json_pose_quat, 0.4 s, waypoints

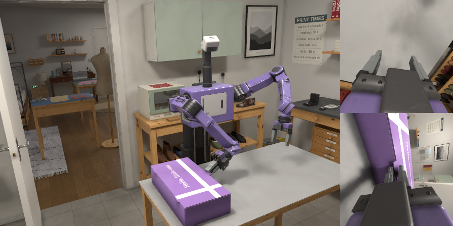R 472 -270 105, 21 -91 -34, -2 -36 93, 16. L 469 239 161, 3 -17 -98, -99 -17 0, 80. Base. Camera 1524 -966 786, -87 40 -27, 43 90 -5
{"right": {"position": [0.472, -0.270, 0.105], "rotation": [0.565, 0.818, 0.054, 0.092], "gripper": 0.016}, "left": {"position": [0.469, 0.239, 0.161], "rotation": [0.057, 0.760, -0.643, 0.068], "gripper": 0.080}, "base": [0.000, 0.000, 0.000]}

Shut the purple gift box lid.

{"right": {"position": [0.472, -0.270, 0.101], "rotation": [0.570, 0.815, 0.054, 0.091]}, "left": {"rotation": [0.057, 0.760, -0.643, 0.069]}}
